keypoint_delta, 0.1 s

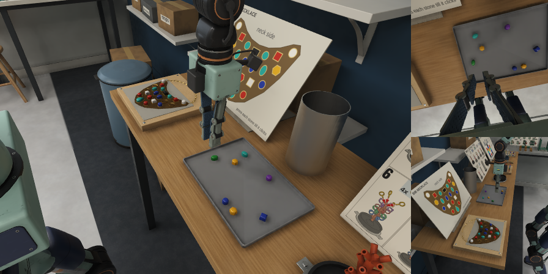R 19 383 478, -1 100 1, 52 1 -85, 20. Base. Camera 489, 1 63 77, 100 -2 0

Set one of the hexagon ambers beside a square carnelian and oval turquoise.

R510505473506500504494500498 B500500500
